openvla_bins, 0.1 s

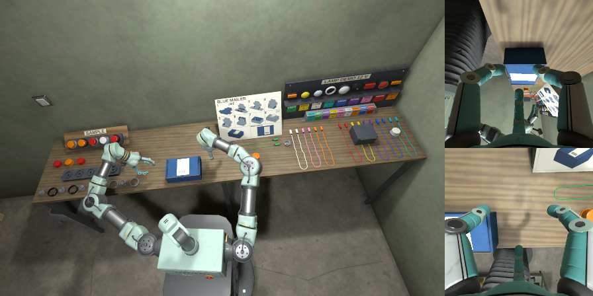R -66 1 1470, 8 23 97, 90 40 -16, 106, tips 0 -62 147, 53 30 147, -53 31 147. L -440 109 1468, 62 41 67, -44 -53 72, 54, tips 0 35 147, 31 -18 147, -30 -17 147. Base. Camera 2238, -10 -54 -83

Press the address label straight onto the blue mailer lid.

128 128 128 128 128 128 191 128 128 128 128 128 128 128 128 128 128 128 128 128 128 128 100 128 128 128 128 128 128 128 128 128 128 128 128
